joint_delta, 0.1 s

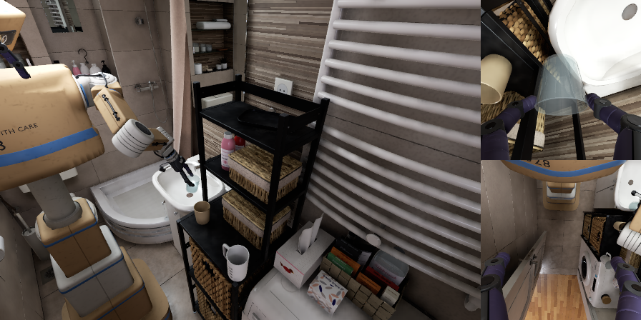R joints 161 -15 -132 49 14 108 153, 284 9 1593, 0 0 -100, 0 100 0, 126, tips 0 -74 146, 0 74 147. L joints 77 -8 135 132 29 -60 146, 190 501 1032, 23 41 -88, -87 50 0, 61, tips 0 40 146, 0 -37 147. Torso joints 751. Camera 965 76 1710, -60 58 -55, 68 73 3

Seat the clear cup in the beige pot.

R499499501498499500500500 L548501503536604486296485t500490499i500514498
